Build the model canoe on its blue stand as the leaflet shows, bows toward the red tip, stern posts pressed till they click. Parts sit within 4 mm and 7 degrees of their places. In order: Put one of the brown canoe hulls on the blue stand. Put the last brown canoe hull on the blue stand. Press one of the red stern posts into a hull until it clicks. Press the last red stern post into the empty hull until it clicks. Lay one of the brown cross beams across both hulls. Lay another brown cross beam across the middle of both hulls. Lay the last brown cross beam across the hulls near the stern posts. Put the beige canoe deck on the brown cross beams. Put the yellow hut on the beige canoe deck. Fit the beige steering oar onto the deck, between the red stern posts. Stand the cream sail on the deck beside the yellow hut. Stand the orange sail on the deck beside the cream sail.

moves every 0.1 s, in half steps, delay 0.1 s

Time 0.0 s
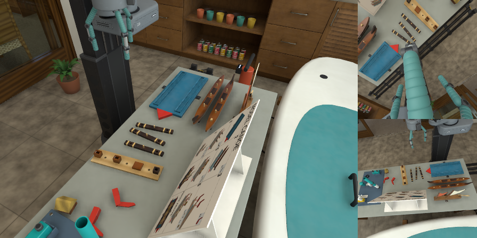C543 R456591426500600499456499410128e438492477

hold
B500496500
B500487500
B500474500
B501462500
B501451500
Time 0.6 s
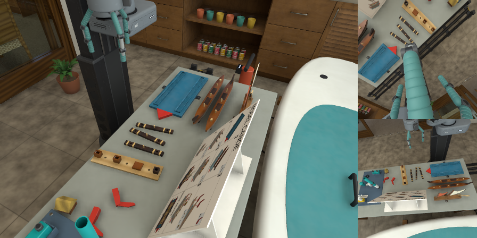C543 R453591420500600499456499410128e436492472

B500444500
B501439501
B501438501
B500439500
B500443500
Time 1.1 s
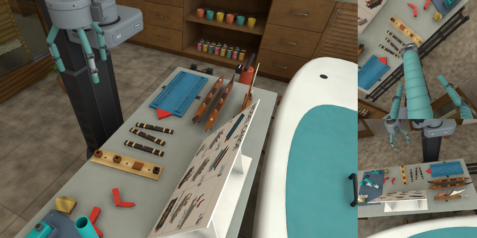C543 R439591390500600499456499410128e423492445

B501450500
B501459500
B500470500
B500482501
hold
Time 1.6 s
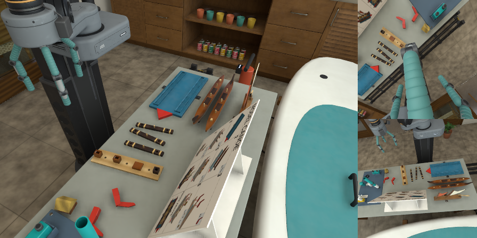C543 R428591369500600500456500410128e411492421

hold
R525498514500492500460 B500500500
R546500522502484499460
R567516531502478501460
R582532539500474500460
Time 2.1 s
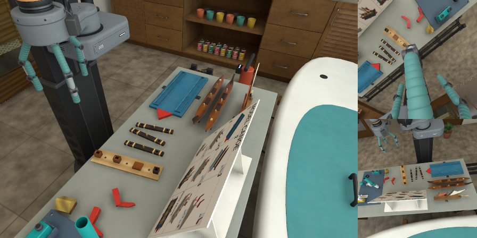C543 R435591372500600500464500407120e412492420

R590538545500472500460
R587538544500470500460
R587540542499470498500
R587540542499470498500
R587538544500470500500
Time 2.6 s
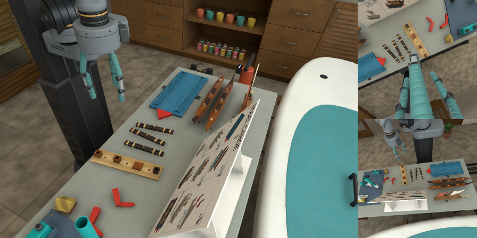C543 R462603385499600500494500400071e429493418

R586538546502470499500
R583540549501472498500
R581540552499472498500
R580540554499470498500
R579538557501470498500
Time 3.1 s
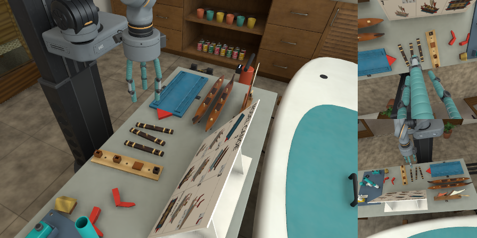C543 R485614399499600500522500402067e451497417

R577538557501470498500
R575540558499470498500
R574540562499472498500
R574540564501472498500
R572538565501470498500
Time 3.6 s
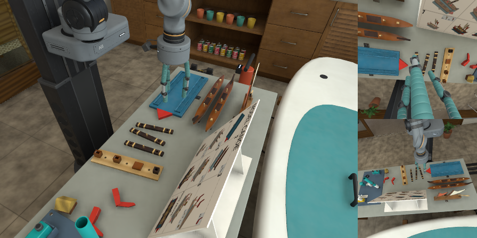C543 R504624414499600500545500411067e469502421

R571538565499470498500
R569540568499470498500
R569540568501470498500
R569540568501470498500
R567538568501472498500
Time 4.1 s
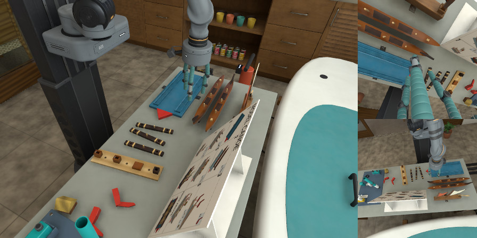C543 R523636432499600500569500428067e489512432

R566538571500472500500
R566538571500472500500
R563538567501472498500
R557536563501474498500
R546528551501480498500
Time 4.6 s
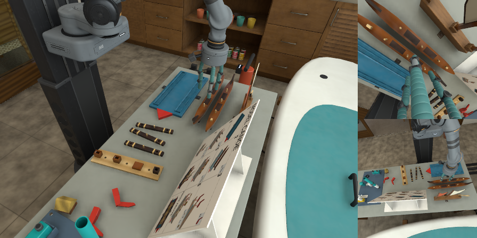C543 R542647453499600500587501451067e507527449

R533520536501486498500
R518510518499492498500
hold
hold
hold
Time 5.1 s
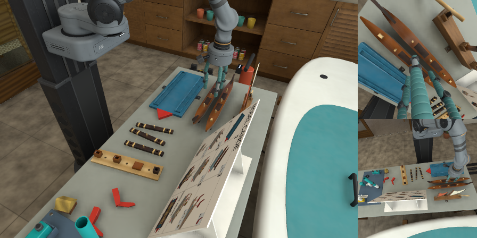C543 R547650458499600500590501457067e510531453

R499520502
R497540505502500499493
R497546503
R500540500
R500532500
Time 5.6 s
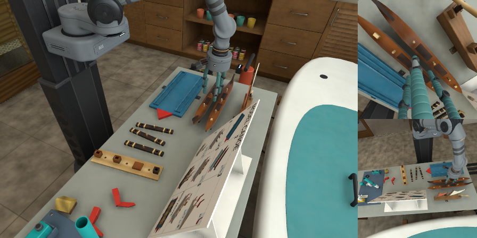C543 R547658459499600501590501457060e512536453

R500524500499500498460
R500516500499500498460
R500506500500500500460
R500502500500500500460
R500502500500500500490
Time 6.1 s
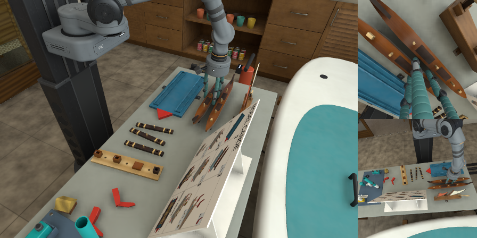C543 R547663459500600500590500457051e514540453

R500502500500500500490
R498498501500500500490
R486484508
R470466519
R447458532
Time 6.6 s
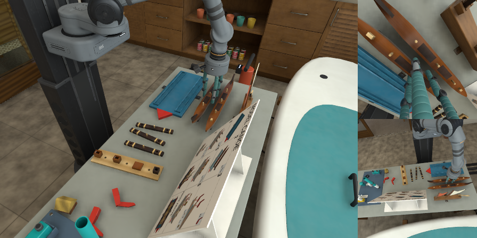C543 R545661460500600501590500457050e513538454

R430462541
R429470541e460458528
R436476537e463472523
R453494526
R473512516
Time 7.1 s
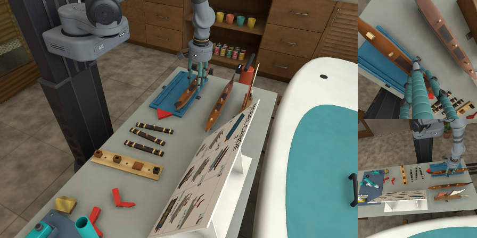C543 R527652471501600500590499457050e503526461

R488516508
hold
hold
hold
R498508499
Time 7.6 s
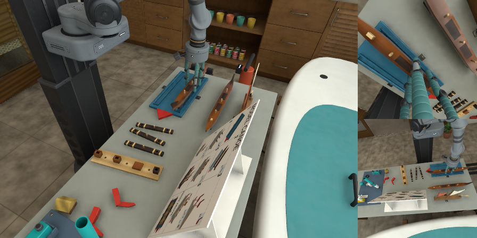C543 R525655472500600501590500457050e503527463

R496518499
R498520501
R500518500
hold
R498504499
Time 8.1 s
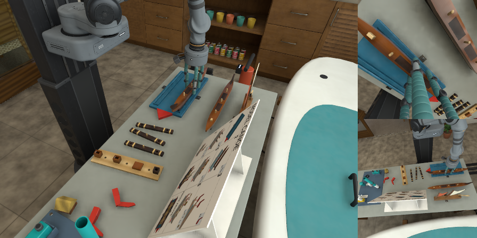C543 R525659472500600500590500457050e504530463

hold
hold
R498504499500500500513
hold
R499502498
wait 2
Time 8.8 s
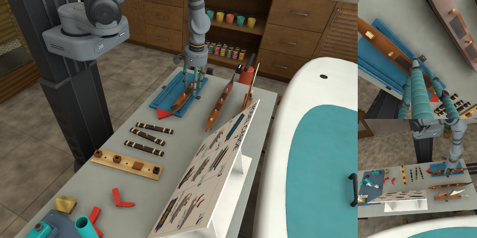C543 R525659472500600500590500457064e505531463

R500494500
R500470500
R504442499500500500512
R519430486
R540432472
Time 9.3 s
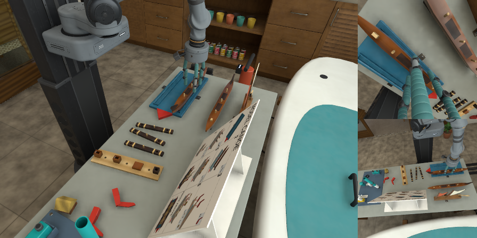C543 R525650472500600500590500457065e501523461

R561456458501498502500
R573482450
R578506447
R578522445
R573532448499498498500
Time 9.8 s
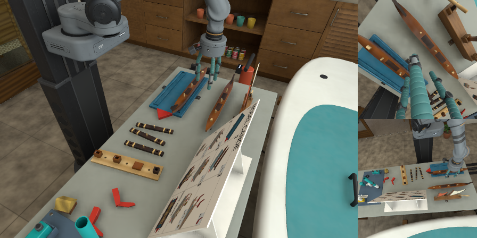C543 R543644459499600501591501458075e507527451

R566536454
R552532464
R537524475
R519512486
R507504496
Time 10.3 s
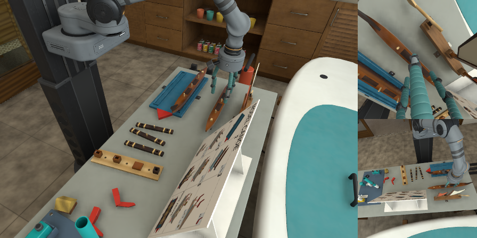C543 R557651449499600501591501459075e514537446

hold
hold
R501526502
R501552502500500500485
R501554502
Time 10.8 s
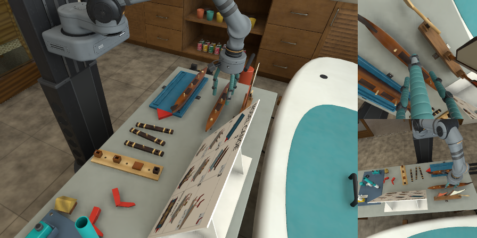C543 R557655449499600501591501459075e516542446

R502540501499500498460
R500522500499500498460
R500508500500500500460
R500502500500500500460
R500500500500500500490
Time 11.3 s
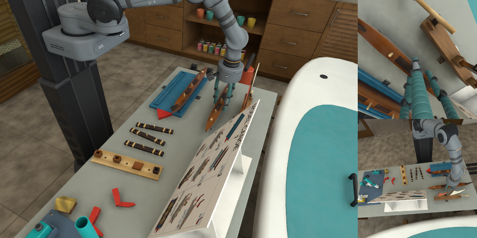C543 R558663449500600500591501459051e517547447

R500500500500500500490
R500494500500500500490
R496466501500502500500
R491432505500508500500
R468416519500522500500
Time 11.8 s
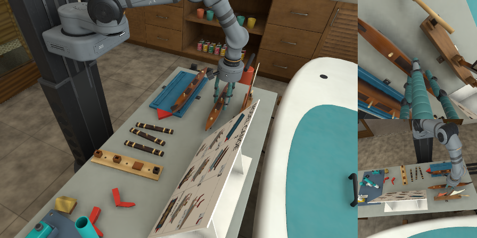C543 R557660449500600500591500458050e516544447

R445418532498538501500
R430426541499548502500
R427432544501554502500
R429442543501558502500
R430450541501560504500
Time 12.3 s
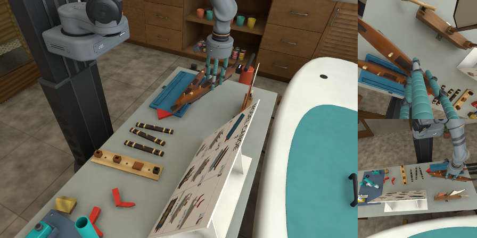C543 R541638459501600500566499424050e501518452

R436464539501560504500
R443478535499560502500
R452488530499558502500
R458496527501558502500
R461500524501560502500
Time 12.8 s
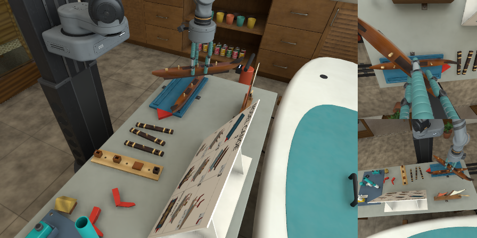C543 R527631467500600500520500402050e493510457

R464504521500560500500
R468506519500560500500
R468508519501558502500
R469510517501558502500e491500511
R473512516500560500500
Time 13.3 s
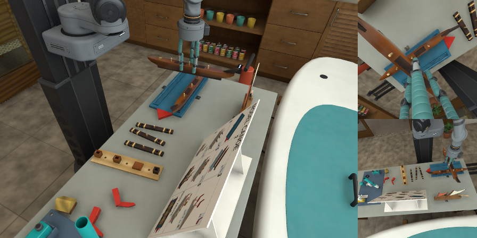C543 R516633474500600500458500409050e489508463

R475512513500560500500
R475514515500560500500
R475516515500560500500
R475514513500560500500
R475514513500558500500
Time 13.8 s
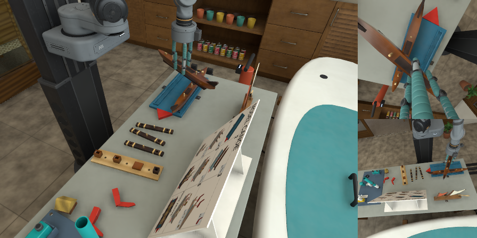C543 R510637478500600500418500442050e489509467

R475516515500558500500
R475516515498560501500e498512521
R475516515498560501500e493514519
R471518515500560500500e490516515
R471520516502560499500e487516512
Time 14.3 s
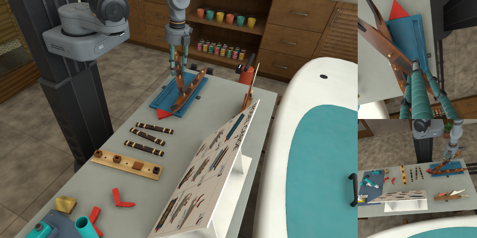C543 R503642482500600500400500501050e489512474

R471530516500556500500
R473540516500550500500
R484546511500530500500
R492546502500510500500
R498528499
